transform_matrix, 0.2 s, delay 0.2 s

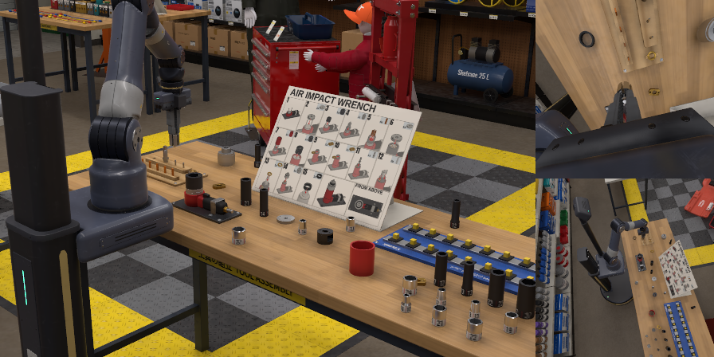R 433 222 184, 0 0 -100, 100 0 0, 9. Base. Camera -1069 -1582 833, 69 65 -33, 69 -73 0
matrix: -0.002 1.000 0.003 0.433 1.000 0.002 0.000 0.222 0.000 0.003 -1.000 0.184; gripper: 0.009
base: 0.000 0.000 0.000

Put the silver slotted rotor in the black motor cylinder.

matrix: -0.002 1.000 0.000 0.392 1.000 0.002 -0.005 0.130 -0.005 0.000 -1.000 0.189; gripper: 0.000
